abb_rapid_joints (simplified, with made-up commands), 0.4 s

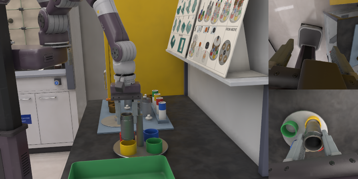R joints 122 54 20 75 0 31 -141, -184 -583 131, 0 0 -100, -33 94 0, 42. L joints -27 36 13 102 0 29 27, 412 4 232, 0 0 -100, 0 -100 0, 94. Torso joints 892. Base. Camera -1024 -873 442, 93 29 -23, 29 -96 -4
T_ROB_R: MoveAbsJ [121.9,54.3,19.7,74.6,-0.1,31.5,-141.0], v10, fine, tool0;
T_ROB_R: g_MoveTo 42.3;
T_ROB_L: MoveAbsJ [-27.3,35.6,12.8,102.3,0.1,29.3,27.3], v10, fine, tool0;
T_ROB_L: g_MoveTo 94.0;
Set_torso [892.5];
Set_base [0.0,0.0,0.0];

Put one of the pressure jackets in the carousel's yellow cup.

T_ROB_R: MoveAbsJ [121.7,56.1,19.7,73.3,-0.1,30.9,-140.8], v30, fine, tool0;
T_ROB_R: g_MoveTo 32.2;
T_ROB_L: MoveAbsJ [-27.3,35.7,12.8,102.2,0.1,29.3,27.3], v10, fine, tool0;
Set_base [0.0,0.1,0.0];
